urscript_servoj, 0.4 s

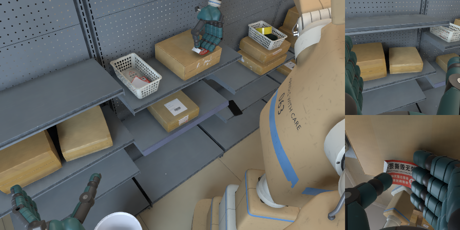R joints -24 94 75 -50 71 -74, 331 -641 503, 18 41 -90, -71 -58 -40, 34, tips 0 -32 177, 43 28 182, 14 28 182, -14 28 182, -43 28 182. L joints 30 29 60 109 -70 7, 676 197 536, 43 -90 -12, -90 -43 3, 156, tips 0 97 180, 43 -93 183, 14 -93 183, -14 -93 183, -43 -93 183. Torso joints 728. Camera 345 425 1174, 8 -65 -76, -99 -14 2
servoj([-0.4204, 1.6459, 1.3120, -0.8809, 1.2435, -1.3001]) # right
rq_move(200) # right
set_thumb([0.000, -0.032, 0.177]) # right
set_index([0.043, 0.028, 0.182]) # right
set_middle([0.014, 0.028, 0.182]) # right
set_ring([-0.014, 0.028, 0.182]) # right
set_little([-0.043, 0.028, 0.182]) # right
servoj([0.5302, 0.5022, 1.0447, 1.9064, -1.2276, 0.1159]) # left
rq_move(0) # left
set_thumb([0.000, 0.097, 0.180]) # left
set_index([0.043, -0.093, 0.183]) # left
set_middle([0.014, -0.093, 0.183]) # left
set_ring([-0.014, -0.093, 0.183]) # left
set_little([-0.043, -0.093, 0.183]) # left
set_torso([0.728])

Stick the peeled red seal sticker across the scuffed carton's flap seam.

servoj([-0.4546, 1.6297, 1.2569, -0.7583, 1.2476, -1.4263]) # right
rq_move(192) # right
set_thumb([0.000, -0.035, 0.178]) # right
set_index([0.043, 0.030, 0.182]) # right
set_middle([0.014, 0.030, 0.182]) # right
set_ring([-0.014, 0.030, 0.182]) # right
set_little([-0.043, 0.030, 0.182]) # right
servoj([0.5309, 0.5011, 1.0445, 1.9047, -1.2267, 0.1165]) # left
